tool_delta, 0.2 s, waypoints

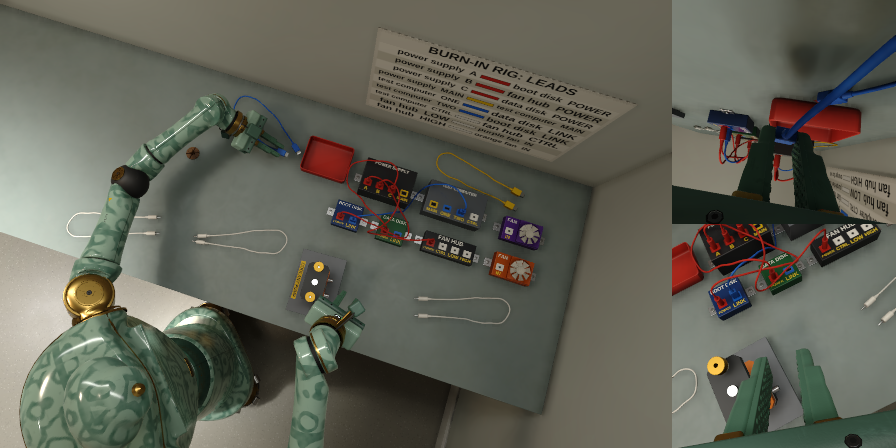R 34 998 15, 31 82 48, 84 0 -54, 22. L -161 1209 448, 76 56 -33, 42 -4 91, 16. Base. Camera 1272, 1 98 19, 100 -1 0

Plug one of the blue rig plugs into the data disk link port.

R500500500 L472497474486494510484 B500500500
